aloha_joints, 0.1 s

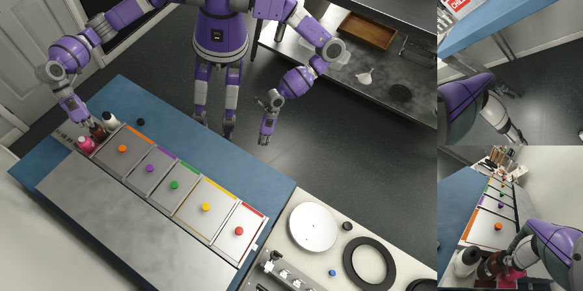R joints 56 56 -23 68 86 -78 -51, 516 -416 1023, 0 0 -100, 71 70 0, 0, tips 15 37 124, 16 56 125, 6 45 62, -10 42 56. L joints 30 66 -73 109 15 -44 72, 274 279 751, -25 0 -97, -97 1 25, 96, tips 15 12 123, 21 -106 124, 4 -106 125, -13 -107 122. Torso joints 518. Base. Camera 961 127 1894, -45 -4 -89, -16 99 3
[0.516, 1.151, -1.268, 1.909, 0.255, -0.775, 1.259, 1.00, 0.015, 0.012, 0.123, 0.021, -0.106, 0.124, 0.004, -0.106, 0.125, -0.013, -0.107, 0.122, 0.971, 0.969, -0.406, 1.180, 1.493, -1.357, -0.891, 0.00, 0.015, 0.037, 0.124, 0.016, 0.056, 0.125, 0.006, 0.045, 0.062, -0.010, 0.042, 0.056, 0.518, 0.000, 0.000, 0.000]

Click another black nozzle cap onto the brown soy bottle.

[0.515, 1.150, -1.269, 1.907, 0.256, -0.774, 1.259, 1.00, 0.015, 0.012, 0.123, 0.021, -0.106, 0.124, 0.004, -0.106, 0.125, -0.013, -0.107, 0.122, 0.962, 0.968, -0.404, 1.181, 1.493, -1.350, -0.893, 0.00, 0.017, 0.050, 0.120, 0.018, 0.046, 0.121, 0.006, 0.045, 0.062, -0.010, 0.042, 0.056, 0.518, 0.000, 0.000, 0.000]
